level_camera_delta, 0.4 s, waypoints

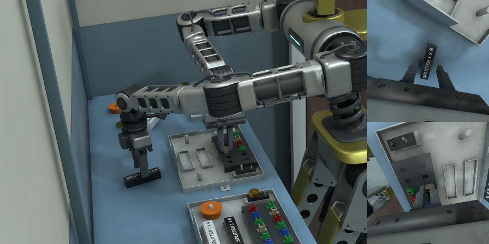R 37 854 1493, 0 100 0, -99 0 -16, 12. L -198 853 1410, 0 100 0, 39 0 -92, 46. Base. Camera 897, -4 46 89, 100 10 0

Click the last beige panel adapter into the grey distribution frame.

R500516500501500500496 L500501500 B500500500
